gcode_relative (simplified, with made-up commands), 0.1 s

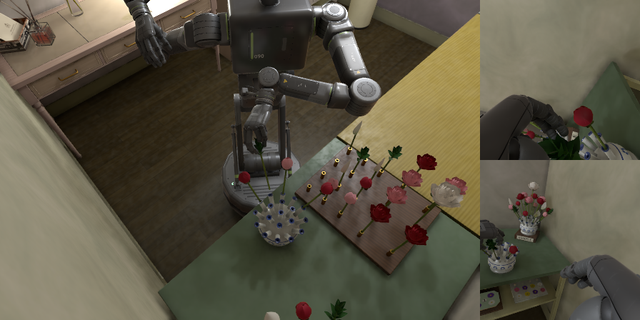R 94 -376 419, 26 44 -86, 96 -10 25, 96, tips 15 -12 123, 21 106 124, 4 106 125, -13 107 122, -28 104 102. L 416 -78 267, 56 17 -81, -67 67 -33, 39, tips 15 -18 124, 23 -72 125, 7 -73 125, -10 -43 56, -22 -42 51. Base. Camera 1012 -153 1092, -55 1 -83, 7 100 -3

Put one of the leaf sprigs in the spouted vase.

T2 G91 G1 X0.7 Y1.0 Z0.0 A-0.2 B-0.7 C0.0 S24.4
